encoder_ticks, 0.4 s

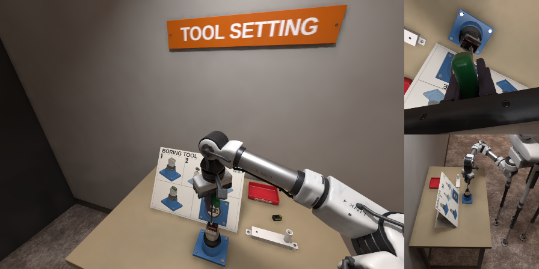R joints 64 101 -71 121 -71 99 -146, 626 -9 223, 1 0 -100, -45 89 0, 17. Torso joints 664. Base. Camera 262 5 640, 91 5 -41, 5 -100 0
2776,3198,1236,3430,1241,3180,386,17,664,0,0,2048

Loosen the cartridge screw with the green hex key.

2779,3216,1240,3423,1258,3175,471,0,664,0,0,2048
